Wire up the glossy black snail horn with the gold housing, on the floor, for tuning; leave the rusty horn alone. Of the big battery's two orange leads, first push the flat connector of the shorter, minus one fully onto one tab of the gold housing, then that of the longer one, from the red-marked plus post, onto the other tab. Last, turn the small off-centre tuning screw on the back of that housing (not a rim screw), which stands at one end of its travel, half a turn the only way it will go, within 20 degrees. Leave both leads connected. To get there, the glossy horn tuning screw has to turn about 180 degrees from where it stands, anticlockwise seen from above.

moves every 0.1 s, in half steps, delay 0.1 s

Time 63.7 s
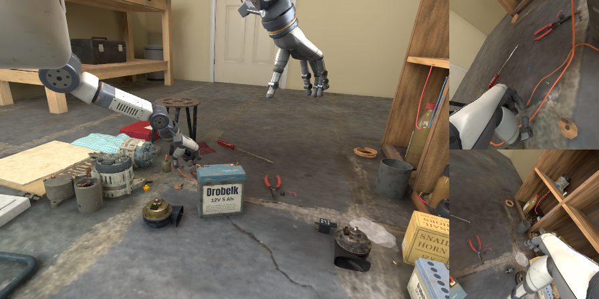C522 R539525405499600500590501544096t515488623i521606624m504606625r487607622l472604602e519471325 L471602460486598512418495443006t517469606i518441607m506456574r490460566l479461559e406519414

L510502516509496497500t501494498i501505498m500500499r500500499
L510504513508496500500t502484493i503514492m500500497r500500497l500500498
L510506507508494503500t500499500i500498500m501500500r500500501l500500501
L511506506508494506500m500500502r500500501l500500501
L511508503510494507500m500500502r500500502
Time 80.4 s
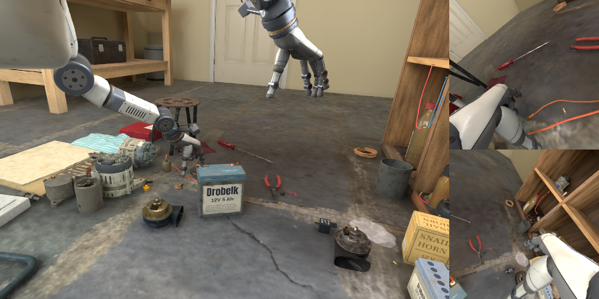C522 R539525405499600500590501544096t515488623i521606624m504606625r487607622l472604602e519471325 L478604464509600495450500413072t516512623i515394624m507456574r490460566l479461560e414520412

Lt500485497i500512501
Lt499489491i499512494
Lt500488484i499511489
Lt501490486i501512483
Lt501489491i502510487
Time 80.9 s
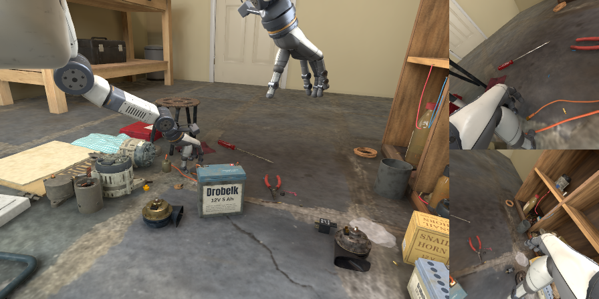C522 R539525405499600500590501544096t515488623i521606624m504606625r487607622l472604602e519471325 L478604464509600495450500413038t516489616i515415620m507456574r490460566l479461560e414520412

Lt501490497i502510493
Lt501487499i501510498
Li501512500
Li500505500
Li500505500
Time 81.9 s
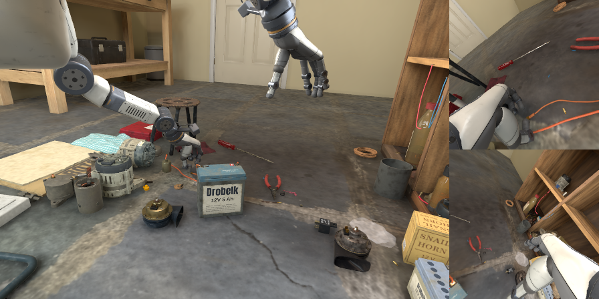C522 R539525405499600500590501544096t515488623i521606624m504606625r487607622l472604602e519471325 L478604464509600495450500413012t517474606i518437607m507456574r490460566l479461560e414520412

Lt500501501i499497502m500500501
Lt500504502l500500501
Lt500502501
Li500499500
hold
hold
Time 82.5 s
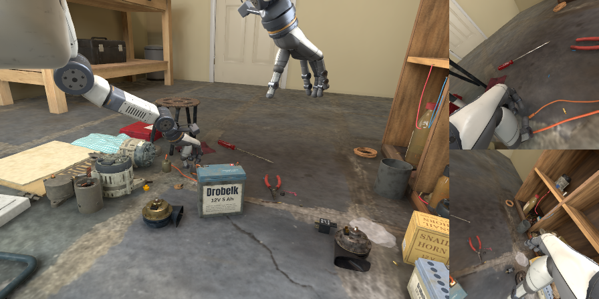C522 R539525405499600500590501544096t515488623i521606624m504606625r487607622l472604602e519471325 L478604464509600495450500413008t518470606i518437608m507456574r491460566l479461559e414520412

L500508500
L500516500
L501518501
L501518501
L500520500
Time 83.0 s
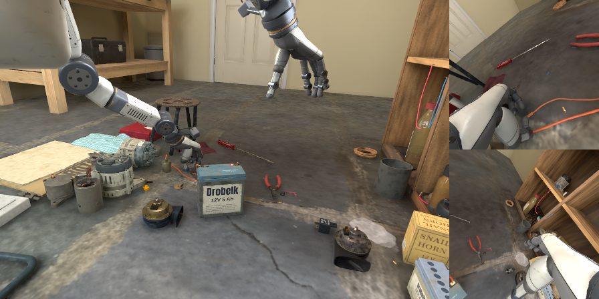C522 R539525405499600500590501544096t515488623i521606624m504606625r487607622l472604602e519471325 L478607464508600495450500413008t518470606i518437608m507456574r491460566l479461559e416520413

L500518500
hold
L500502500
hold
hold
L486500500503512506500
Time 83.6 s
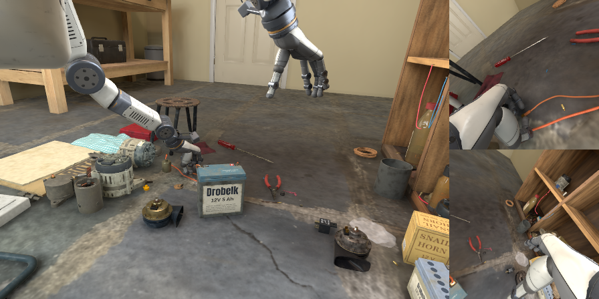C522 R539525405499600500590501544096t515488623i521606624m504606625r487607622l472604602e519471325 L478610464509600495450500413008t518470606i518437608m507456574r491460566l479461559e420519413

L473498498507526513500
L467498498508530514500
L467498498508530514500
L467498498510530516500
L470498498508530514500
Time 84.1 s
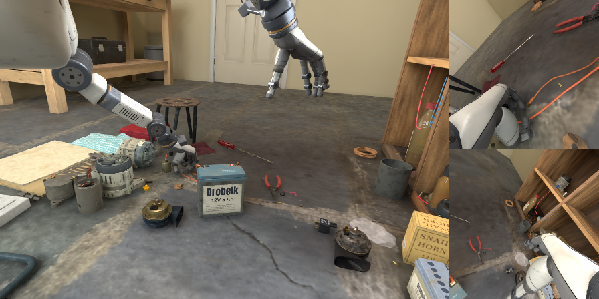C522 R539525405499600500590501544096t515488623i521606624m504606625r487607622l472604602e519471325 L470609464497600501431499428008t518470606i518437608m507456574r491460566l479461559e411518417

L479506498504520510500
L490512498501508504500
L495512489501504501500
L498506477
L498504472
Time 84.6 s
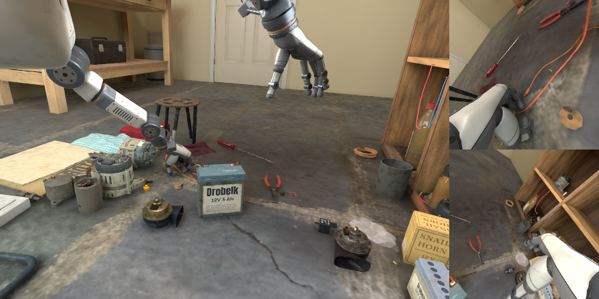C522 R539525405499600500590501544096t515488623i521606624m504606625r487607622l472604602e519471325 L465611462491599506422496438008t518470606i518437608m507456574r491460566l479461559e408517420

L498502472
L500500469
L503500472
L507490487500498500500
L511482503499496499500
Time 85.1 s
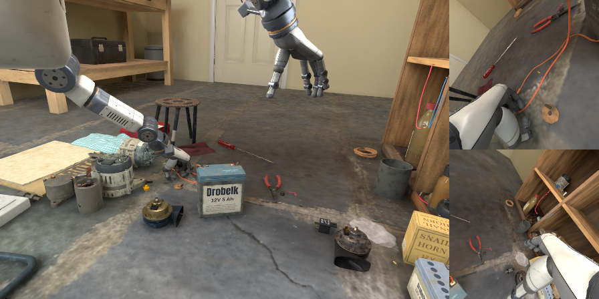C522 R539525405499600500590501544096t515488623i521606624m504606625r487607622l472604602e519471325 L465611455491599506422496437008t518470606i518436608m507456574r491460566l479461559e405519413

L518488516496486493500
L528496526492476486500
L532500530490470484500
L531502529490470484500
L531502529490470484500
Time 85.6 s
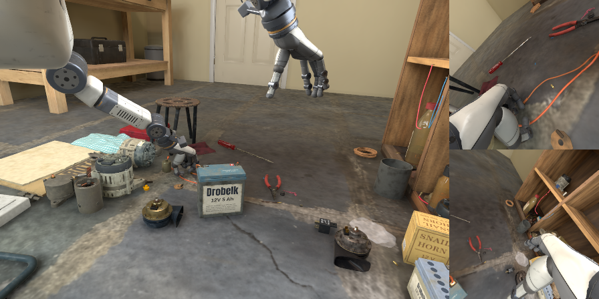C522 R539525405499600500590501544096t515488623i521606624m504606625r487607622l472604602e519471325 L472609460500600499436499424008t518470606i518437608m507456574r491460566l479461559e410519414

L528502526492472486500
L520500514494484491500
L507500504
hold
hold
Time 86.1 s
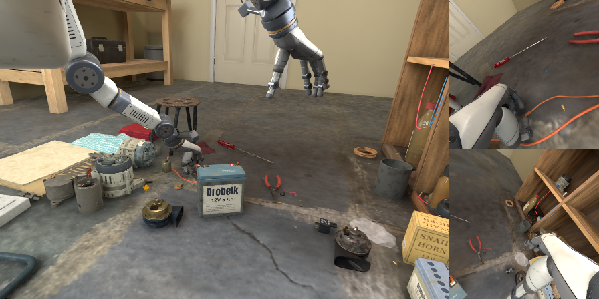C522 R539525405499600500590501544096t515488623i521606624m504606625r487607622l472604602e519471325 L478609464509599494448499414008t518470606i518437608m507456574r491460566l479461559e419519414

L501506501
L504512504
L504512504
L503510500
hold
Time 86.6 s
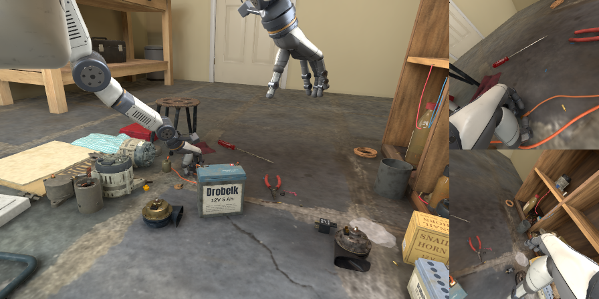C522 R539525405499600500590501544096t515488623i521606624m504606625r487607622l472604602e519471325 L478612465509599494448499415008t518470606i518437608m507456574r491460566l479461559e422518415

hold
hold
Lt500495500i500505500
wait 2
Li501505500
Li501505500
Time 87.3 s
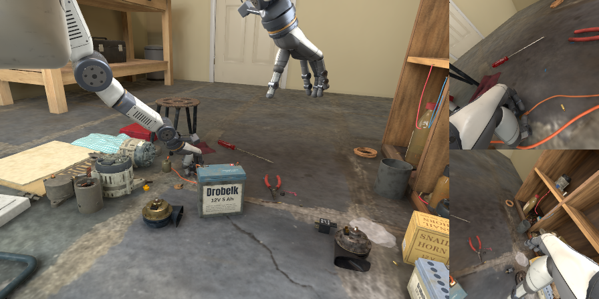C522 R539525405499600500590501544096t515488623i521606624m504606625r487607622l472604602e519471325 L479612464509599494448500415002t517466606i518441608m507456574r491460566l479461559e423518415

Lt500503500
Li500505500
Lt500500499i500501500
Lt500496499i500502499m500500498r499500499l500500499
Lt501494498i501503497m500500497r500500497l501500497
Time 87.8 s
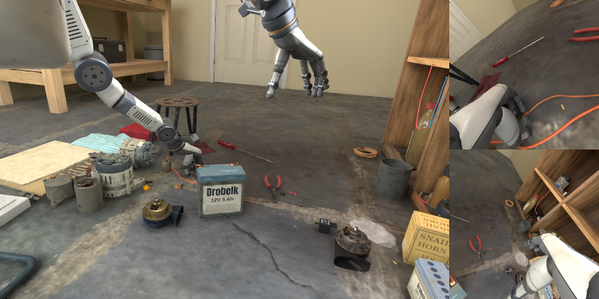C522 R539525405499600500590501544096t515488623i521606624m504606625r487607622l472604602e519471325 L479612464509599494448500415001t517467606i519447608m507456574r491460566l479461559e423518415

Li501503498m500500497r500500497
Lm500500497r500500497
Lt500496499i500503499m500500497r500500497l501500498
Li500504499m500500497l501500498
Lm500500497r500500497l500499498
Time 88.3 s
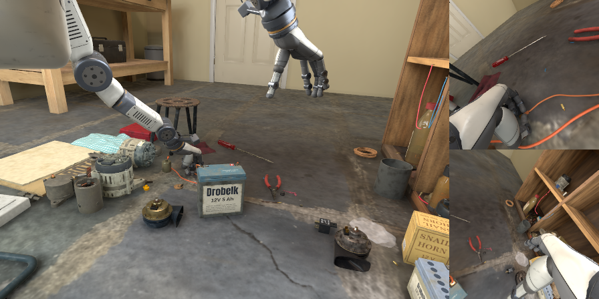C522 R539525405499600500590501544096t515488623i521606624m504606625r487607622l472604602e519471325 L478612464509599494448499415000t518464605i519447607m507456570r490460562l479461556e423518415

Li501504498m500500497r500500497l500500498
hold
L499498501t501493497i501506497m500500497r500499498l500499498
L499490501t501492496i501506496m500500497
L500482500t501491496i501507496
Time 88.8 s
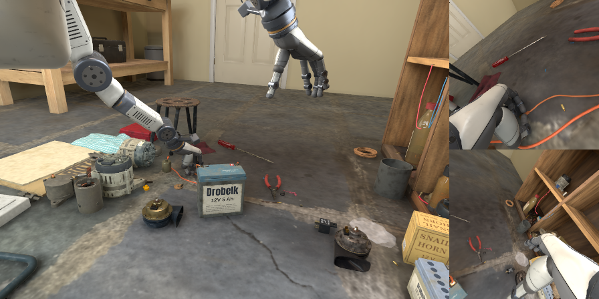C522 R539525405499600500590501544096t515488623i521606624m504606625r487607622l472604602e519471325 L478612465509599494448499414000t517464606i519447608m507456566r491460558l479461553e423518415

L503478500501498499500m500499498r499499499l500499499
L500476500
L500474500500500500500i502508495r499499499l500499499
L500480500
L500490500
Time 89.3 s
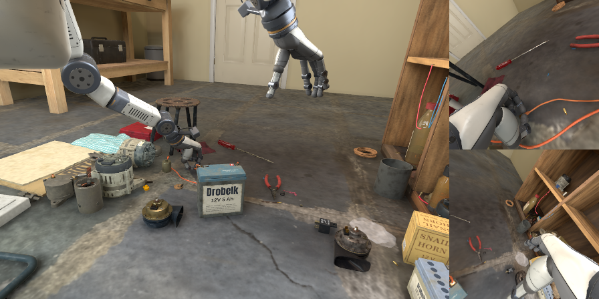C522 R539525405499600500590501544096t515488623i521606624m504606625r487607622l472604602e519471325 L478606465509599495449500414000t517464606i519447608m507455563r490459557l478459552e416520414

Lr500498499
hold
hold
Rm500499500
Ri498500500m500485500r500492501l500499501
Ri496500500m500453485r500462496l502480507
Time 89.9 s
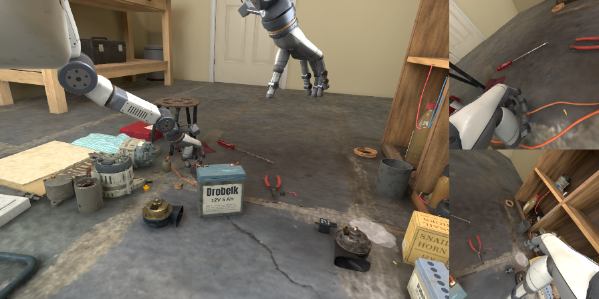C522 R539525405499600500590501544096t515488623i521606624m504606625r487607622l472604602e519471325 L478605465509599495449500414000t517463606i522447608m507455563r490457556l478458551e415520414

Ri495500500m501445465r502437471l505448498
Rm502457453r502446450l507437471
Ri498500500m502481463r502472451l505458452 Lt502492496
Rr501495472
Rl500500482
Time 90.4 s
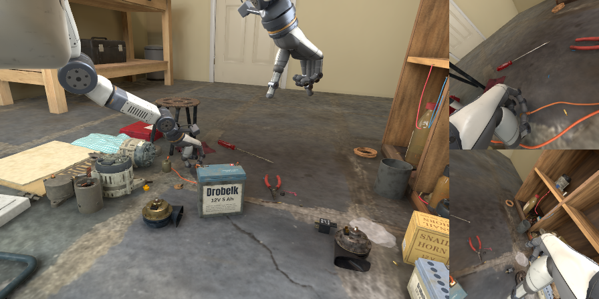C522 R539525405499600500590501544072t515488623i516604624m506545580r489540577l479538579e519471325 L478605465509599495449500414000t517463606i522447608m507455563r490457556l478458551e415520414

Rr500501497
Rr500500498l501500498
R497504500501502504500
R490510498504506510500
R486518497505512514500e500504497 Lt503492496i498508494
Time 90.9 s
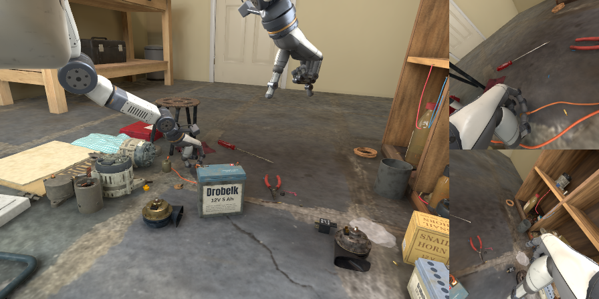C522 R538526405497600501590502543072t515488623i516605624m506543574r490540566l479539560e519471325 L478605465509599495449500414000t517463606i522447608m507455563r490457556l478458551e415520414

R480524497507518521500e500502497
R473530495509524527500e499506496
R468534492511528534500e499510493
R463538494511534540500e499510493
R458540494511542545500e497514491
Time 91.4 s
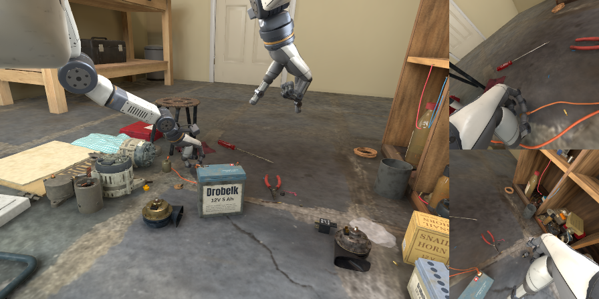C522 R530533404473596512594523523072t515488623i516605624m506543574r490540566l479539560e519473323 L478605465509599495449500414000t517463606i522447608m507455563r490457556l478458551e415519414

R453540492509550550500e497514491
R449538491508556554500e497516489
R446536491506562558500e496518487
R448534492502570562500e496518487
R448532492498574564500e496518487
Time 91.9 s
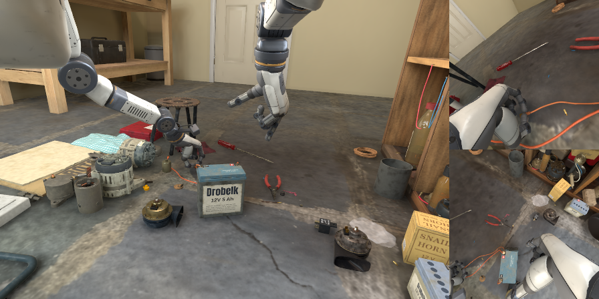C522 R515543403444571542571567480072t515488623i516605624m506543574r490540566l479539560e518478320 L478604465509599495449500414000t517463606i522447608m507455563r490457556l478458551e415519414

R449528491492580566500e496518487
R452524491485586570500e495520486
R456522492479588573500e492522486
R459520492473588576500e492522486
R463518491468590579500e492520483
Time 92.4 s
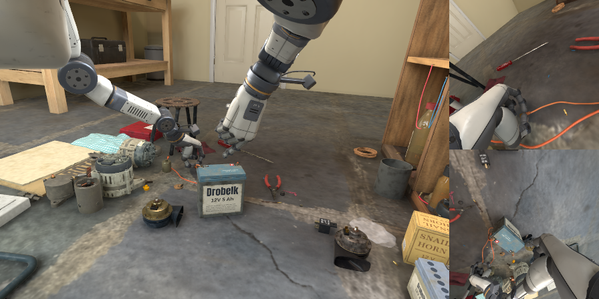C522 R503549402456545578484581444072t515488623i516605624m506543574r490540566l479539560e516483316 L478604465509599495449500414000t517463606i522447608m507455563r490457556l478458551e415520414

R468516490462590579500e492520483
R472516488456588581500e490520481
R475514488453586584500e490520481
R479512490452582586500e489518483
R485510490449580588500e489518483
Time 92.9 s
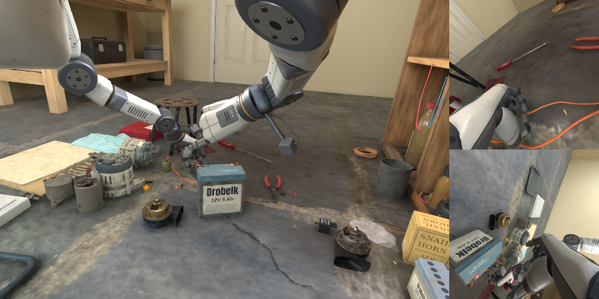C522 R496554400489558580404513477072t515488623i516605624m506543574r490540566l479539560e514488312 L478605465509599495449500414000t517463606i522447608m507455563r490457556l478458551e415520414

R487508490451574587500e489518483
R492508491451572587500e489518483
R496506493452568588500e489516483
R502506493456562587500e489516483
R507506493459558581500
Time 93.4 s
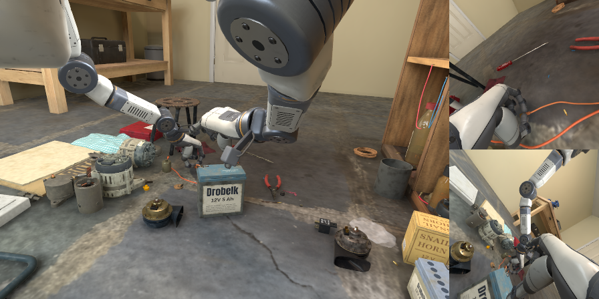C522 R493557396476580556434445551072t515488623i516605624m506543574r490540566l479539560e511493307 L478605465509599495449500414000t517463606i522447608m507455563r490457556l478458551e415519414

R511506495462554579500
R516506496468550576500 L500500500
R517506495472546569500
R518508493475540563500e496504490
R520508495479536556500
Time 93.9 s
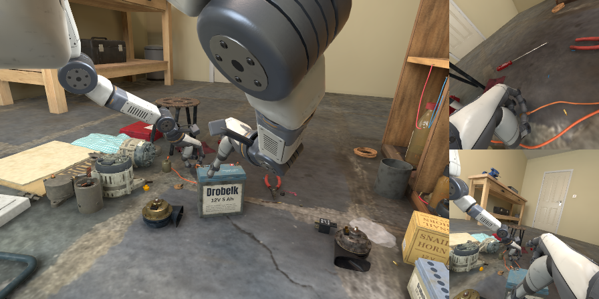C522 R496558394446568549511447584072t515488623i516605624m506543574r490540566l479539560e508497302 L478605465509599495449500414000t517463606i522447608m507455563r490457556l478458551e415520413

R520510495482532551500
R516508493485528542500
R514508495488522534500
R513506496493518527500
R509504497495512518500
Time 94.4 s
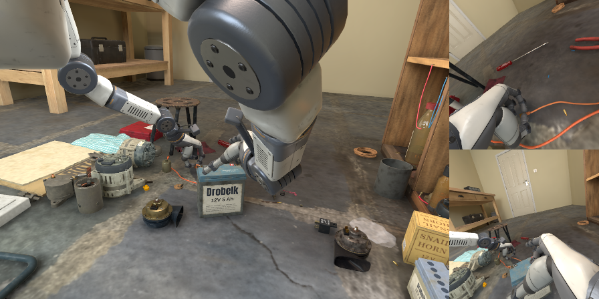C522 R500560393435550557550473582072t515488623i516605624m506543574r490540566l479539560e507498300 L478605465509599495449500414000t517463606i522447608m507455563r490457556l478458551e415520413

R506502497497506508500
hold
R500500500500500500500
R500500500
hold
Rt500505501i500495501 L501496499
R494500503t500512501i500489501 L504478496499500499500
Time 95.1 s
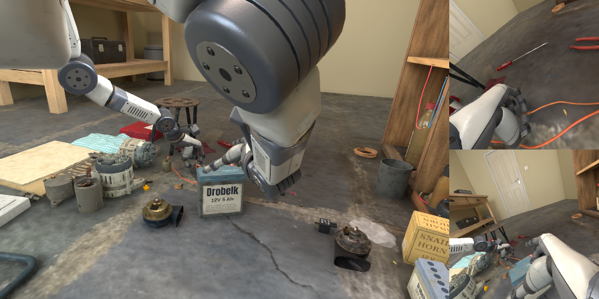C522 R501560393434547559556478580071t515488623i516605624m506543574r490540566l479539560e506499300 L479604465509599495449500414000t517463606i522447608m507455563r490457556l478458551e415520413

R490500507t500513501i500487501 L506460492497498494500
R487500510t500513500i500487500 L507452490496498493500e465496501
R489502508t500512500i500487500 L507454487494498491500
R489502508t500513500i500487500 L505454482493498490500
R487502510t500514500i500487500 L502458473493498487500
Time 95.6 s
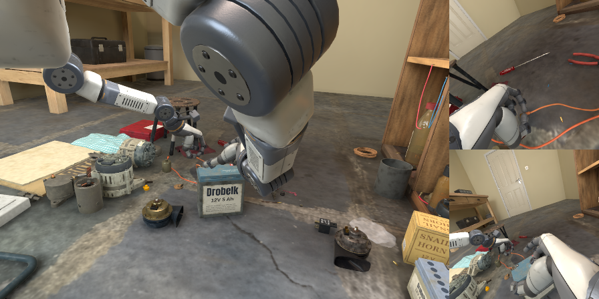C522 R499561395434547559556478580042t515507624i516585625m506543574r490540566l479539560e505499300 L480593462515598492450500413000t517463606i522447608m507455563r490457556l478458551e408519413

R487500510t500512500i500488500 L501460466490498484500
R487500507t500510500i500488500 L498462460488498481500
R489500508t500508500i500489500 L498464458488498479500
R489500508t500509500i499496500 L496464456488496479500
R489500508t500503500i499496500 L495464455489496480500
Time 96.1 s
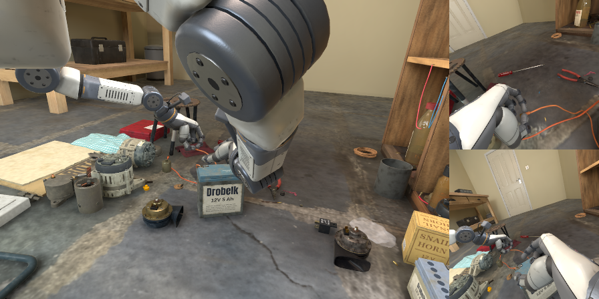C522 R495561397434547559555478580016t515523624i516567625m506543574r490540566l479539560e504501301 L481582452532593483452500412000t517463606i522447608m507455563r490457556l478458551e397519408

R489500508t500504500 L495468455489498480500
R489500508t500504499i501495499l500500499 L494472453489498480500
R489502508t501518495i503482494m500500498r500500498l500500498 L491476450489498480500
R489502508t500506499i501494499m500501500r500500499l500500499 L488480447490498481500
R489500508t501513496i502488496m500500498r500501498l500500498 L484484446490498481500
